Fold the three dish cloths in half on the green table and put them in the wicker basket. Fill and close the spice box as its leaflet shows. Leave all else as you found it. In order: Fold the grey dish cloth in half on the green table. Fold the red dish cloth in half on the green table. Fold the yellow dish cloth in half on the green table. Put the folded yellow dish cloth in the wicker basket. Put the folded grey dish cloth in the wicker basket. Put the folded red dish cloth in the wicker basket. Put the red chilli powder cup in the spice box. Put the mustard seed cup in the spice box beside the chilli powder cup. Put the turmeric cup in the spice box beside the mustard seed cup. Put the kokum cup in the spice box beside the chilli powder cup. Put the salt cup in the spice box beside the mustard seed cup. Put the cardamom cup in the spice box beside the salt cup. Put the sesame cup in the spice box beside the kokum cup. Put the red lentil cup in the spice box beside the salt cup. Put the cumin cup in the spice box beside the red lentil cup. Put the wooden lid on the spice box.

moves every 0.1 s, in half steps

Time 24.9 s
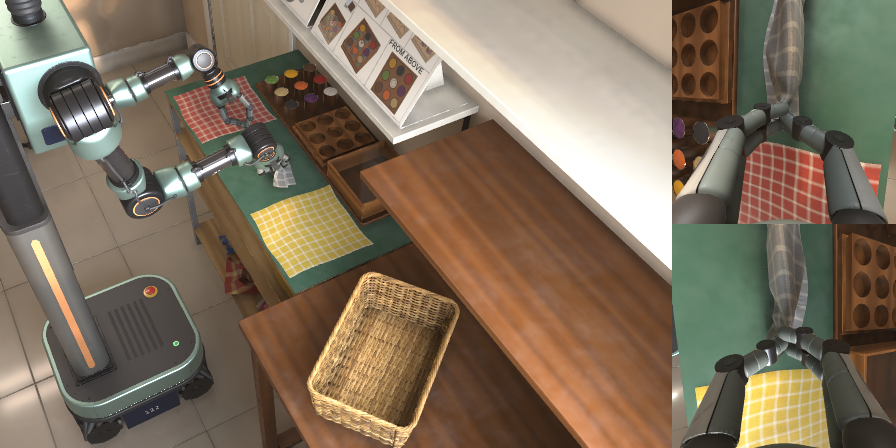C548 R470843611510586549580464547000t500496643i512501643m488509646e397797542 L446842656548586485420536453000t500505643i512497644m488492646e349797626

R481514488502500496500 L479516488502500496500
R479516488502500496500 L479514488502500496500
R479516488502500496500 L479514488502500496500
R479514488502500496500 L479516488502500496500
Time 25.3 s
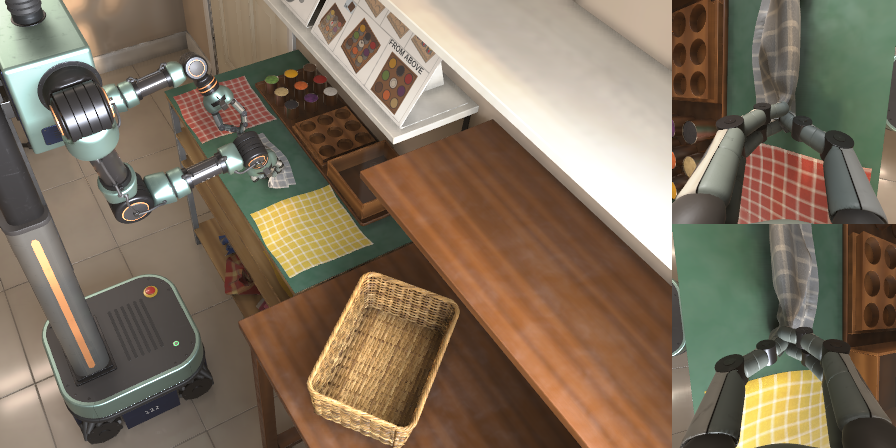C548 R466846609513585551579461546000t500496643i512501643m488509646e391799539 L441846654550585486421539453000t500505643i512497644m488492646e344799622

R481514488 L481514490502500496500
R481514488502500498500 L481512490502500496500
R481512490502500496500 L481512488
R481512488 L481512488502500498500
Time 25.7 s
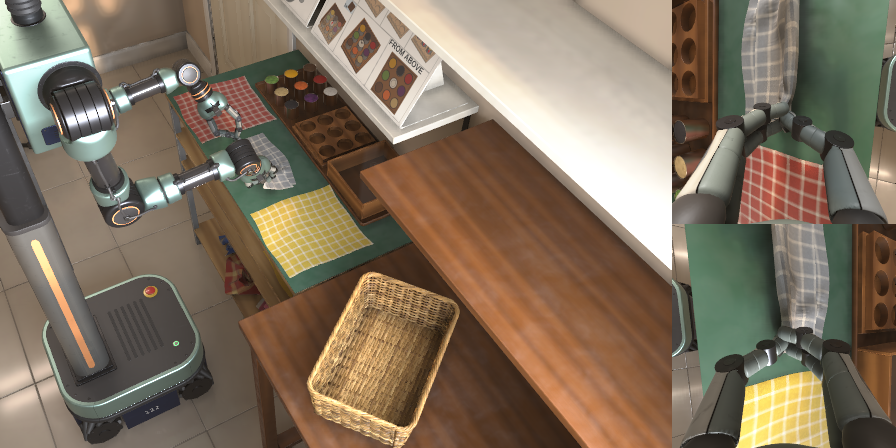C548 R462849607514584552578458546000t500496643i512501643m488509646e386799536 L438849652552584487422541454000t500505643i512497644m488492646e339799619

R481512490500500496500 L481512490502500496500
R481512490 L483512490
R483510490502500496500 L483512490500500498500
R485508490 L483510490500500496500
